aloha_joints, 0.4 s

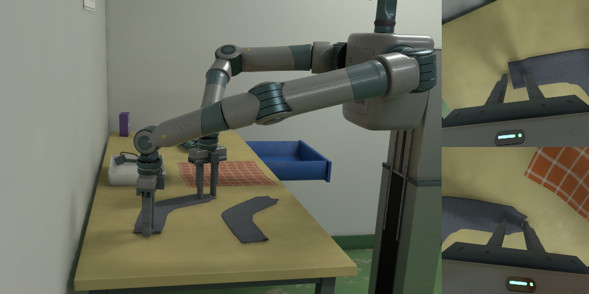R joints 89 19 -122 92 -93 57 -42, 599 -91 141, 0 0 -100, -90 -44 0, 43. L joints 80 8 -115 30 108 -67 11, 805 180 141, 2 0 -100, -18 -98 0, 45. Torso joints 788. Base. Camera 828 1478 708, -17 -96 -24, -99 16 4
[1.393, 0.131, -2.013, 0.526, 1.886, -1.169, 0.194, 0.35, 1.554, 0.335, -2.134, 1.605, -1.616, 1.000, -0.737, 0.34, 0.788, 0.000, 0.000, 0.000]

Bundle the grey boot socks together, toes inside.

[1.391, 0.114, -2.010, 0.530, 1.880, -1.171, 0.216, 0.04, 1.543, 0.308, -2.124, 1.545, -1.597, 1.010, -0.771, 0.22, 0.788, 0.000, 0.000, 0.000]
